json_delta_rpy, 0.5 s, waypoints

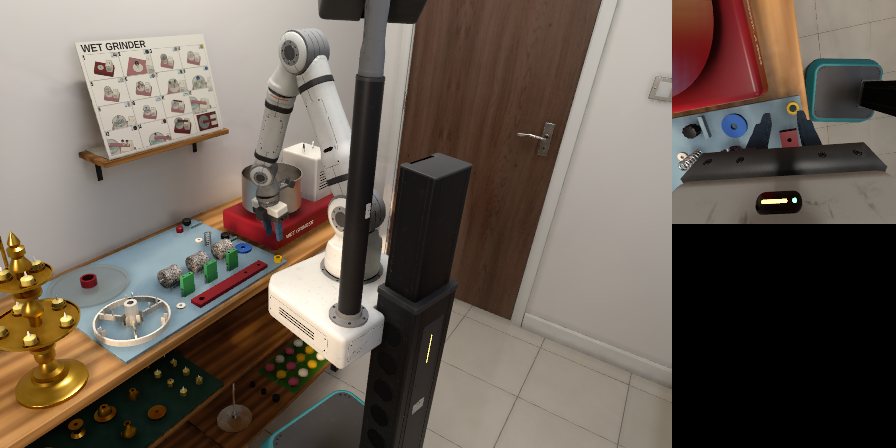R 398 -7 881, 2 -19 -98, -99 -10 0, 36. Base. Camera -656 809 1611, 62 -64 -46, -69 -72 6

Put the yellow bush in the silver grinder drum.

{"arm": {"position": {"x": -15.3, "y": 6.8, "z": -53.3}, "rotation": {"roll": 1.0, "pitch": 0.0, "yaw": -9.5}}}
